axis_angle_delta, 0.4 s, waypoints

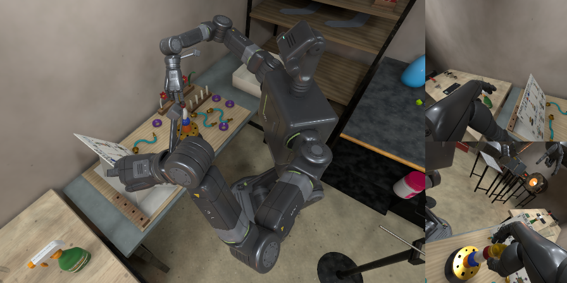R 406 -205 1180, 0 0 -100, 10 99 0, 31, tips 15 24 124, 23 69 125, 6 70 125, -10 40 66, -22 39 60. L 503 247 1386, 16 -44 -88, -99 -3 -16, 96, tips 15 12 123, 23 -106 124, 6 -106 125, -10 -40 66, -22 -39 60. Base. Camera 346 559 1876, -5 -59 -80, -99 14 -4

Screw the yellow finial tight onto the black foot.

right position: 0.0 -0.1 0.0; rotation: -0.39 0.08 -0.92 0.2; gripper: 2.3; thumb: 0.0 0.4 0.0; index: 0.0 -0.4 0.0; middle: 0.0 -0.4 0.0; ring: 0.0 0.0 0.0; little: 0.0 0.0 0.0
left position: 0.1 0.0 0.0; thumb: 0.0 0.0 0.0; index: 0.0 0.0 0.0; ring: 0.0 0.0 0.0; little: 0.0 0.0 0.0
base: 0.0 0.0 0.0
